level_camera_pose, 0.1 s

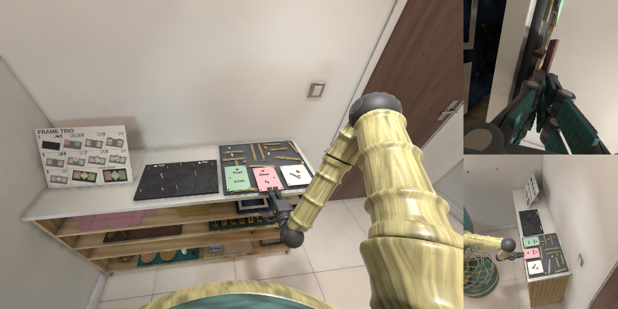R 199 686 535, -11 11 99, -2 -99 11, 2. Base. Head -9 40. Camera 723, 0 65 76, 100 0 0
R550671384489511599498401511002 B500500500 E500500

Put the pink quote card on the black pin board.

R550671384489510599499401510000
